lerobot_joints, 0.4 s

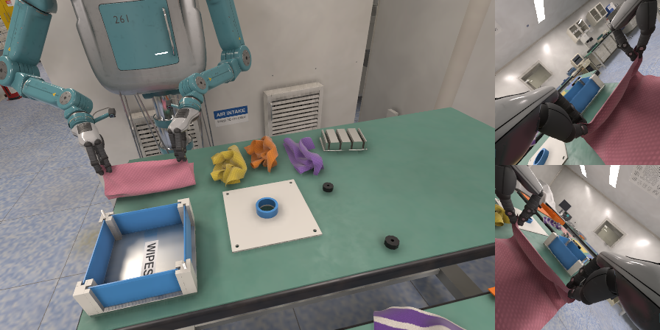R joints 11 40 -53 109 -19 -39 62, 422 -140 90, 35 12 -93, 88 30 37, 0, tips 14 41 125, 24 48 125, 3 47 125. L joints -2 15 -35 106 -17 -40 32, 419 69 89, 35 -11 -93, -89 28 -37, 0, tips 15 -39 124, 20 -50 125, 5 -47 125. Torso joints 436. Base. Camera 1102 175 503, -81 10 -57, 18 98 -8
{"right_j1.pos": 11.3, "right_j2.pos": 39.9, "right_j3.pos": -52.9, "right_j4.pos": 109.4, "right_j5.pos": -19.0, "right_j6.pos": -39.4, "right_j7.pos": 61.6, "right_grip.pos": 0, "right_thumb_x.pos": 14.5, "right_thumb_y.pos": 41.2, "right_thumb_z.pos": 124.6, "right_index_x.pos": 24.4, "right_index_y.pos": 48.3, "right_index_z.pos": 125.1, "right_middle_x.pos": 3.3, "right_middle_y.pos": 46.8, "right_middle_z.pos": 125.0, "left_j1.pos": -1.8, "left_j2.pos": 14.7, "left_j3.pos": -35.0, "left_j4.pos": 106.4, "left_j5.pos": -17.2, "left_j6.pos": -40.0, "left_j7.pos": 31.5, "left_grip.pos": 0, "left_thumb_x.pos": 14.7, "left_thumb_y.pos": -38.6, "left_thumb_z.pos": 124.3, "left_index_x.pos": 20.0, "left_index_y.pos": -49.9, "left_index_z.pos": 125.4, "left_middle_x.pos": 4.7, "left_middle_y.pos": -47.1, "left_middle_z.pos": 125.4, "t1.pos": 435.7, "forward.pos": 0.0, "left.pos": 0.0, "turn_left.pos": 0.0}

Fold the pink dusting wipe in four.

{"right_j1.pos": 0.9, "right_j2.pos": 37.3, "right_j3.pos": -47.2, "right_j4.pos": 107.6, "right_j5.pos": -34.9, "right_j6.pos": -32.0, "right_j7.pos": 68.9, "right_grip.pos": 0, "right_thumb_x.pos": 16.9, "right_thumb_y.pos": 57.5, "right_thumb_z.pos": 118.3, "right_index_x.pos": 19.4, "right_index_y.pos": 36.6, "right_index_z.pos": 119.9, "right_middle_x.pos": 4.4, "right_middle_y.pos": 41.3, "right_middle_z.pos": 122.0, "left_j1.pos": -9.9, "left_j2.pos": 12.3, "left_j3.pos": -31.9, "left_j4.pos": 104.6, "left_j5.pos": -27.5, "left_j6.pos": -28.5, "left_j7.pos": 35.1, "left_grip.pos": 0, "left_thumb_x.pos": 16.8, "left_thumb_y.pos": -55.4, "left_thumb_z.pos": 117.8, "left_index_x.pos": 19.5, "left_index_y.pos": -37.6, "left_index_z.pos": 120.4, "left_middle_x.pos": 5.0, "left_middle_y.pos": -41.6, "left_middle_z.pos": 122.5, "t1.pos": 435.7, "forward.pos": 0.0, "left.pos": 0.0, "turn_left.pos": 0.0}
